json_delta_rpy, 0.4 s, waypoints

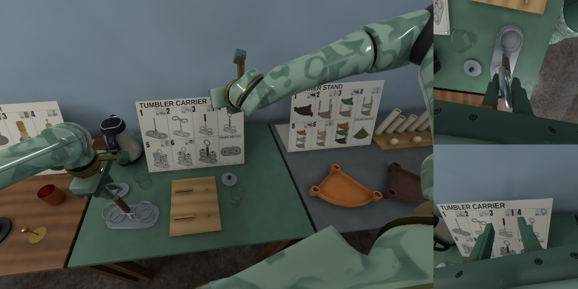R 548 -225 1142, 83 -4 -55, -5 -100 0, 40. L 457 158 977, 0 0 -100, -94 34 0, 19. Base. Camera 110 -30 1465, 61 -25 -75, -38 -92 0

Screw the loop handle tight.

{"right": {"position": {"x": -0.1, "y": 0.0, "z": 0.0}}, "left": {"position": {"x": -0.2, "y": 0.0, "z": -0.2}, "rotation": {"roll": -0.1, "pitch": -0.2, "yaw": -11.6}, "grip": 0.00}, "base": {"forward": 0.1, "left": -0.2, "turn_left": 0.0}}
